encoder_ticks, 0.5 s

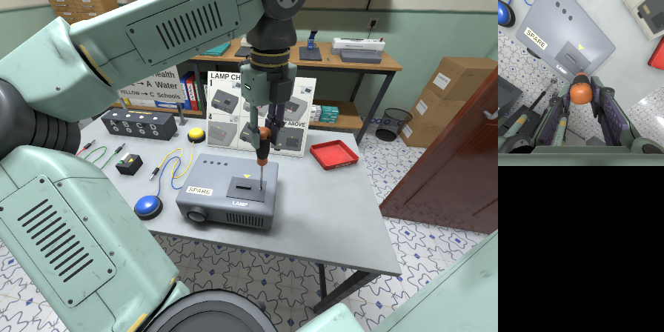R joints -29 119 61 108 52 105 -98, 524 -224 285, 0 0 -100, 10 -100 0, 31. Torso joints 609. Base. Head -27 45. Camera 228 -37 541, 63 -32 -71, -45 -89 0
1723,3406,2741,3277,2640,3240,936,31,609,0,0,2048,1741,2559

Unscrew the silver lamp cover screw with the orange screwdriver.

1716,3418,2736,3269,2627,3241,464,1,608,0,0,2048,1742,2559
